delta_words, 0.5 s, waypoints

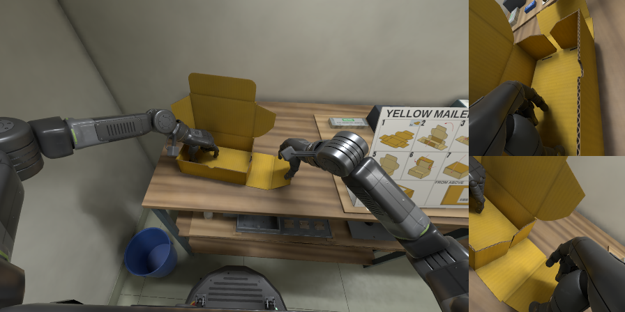R 152 488 347, -18 98 1, -12 -3 99, 38, tips 15 10 124, 15 83 125, 6 43 74, -10 40 66, -22 39 60. L -106 564 438, 1 100 1, -95 1 -30, 38, tips 16 -10 124, 15 -82 125, 6 -43 73, -10 -40 65, -21 -39 58. Base. Head 2 50. Camera 1401, 0 78 62, 100 0 0

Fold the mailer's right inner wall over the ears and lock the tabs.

R right 53 down 13 near 4 tipnear 1 cw 17 tipleft 7 open 1t500500500i500500500m500500501r500499500l500500500 L left 4 down 20 near 4 tipnear 1 tipleft 1 close 1t499499501i499500500m500500499r500500500l501500499 B500500500
